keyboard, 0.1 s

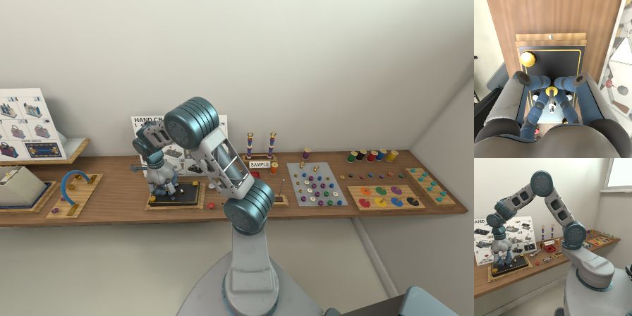R -304 683 493, 0 100 0, 70 0 72, 19, tips 0 -20 157, 17 0 157, 0 18 157, -21 0 157. Base. Head -43 45. Camera 743, 0 71 71, 100 0 0

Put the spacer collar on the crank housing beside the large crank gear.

> z14 thumb 0 -5 0 index 7 0 0 middle 0 6 0 ring -4 0 0
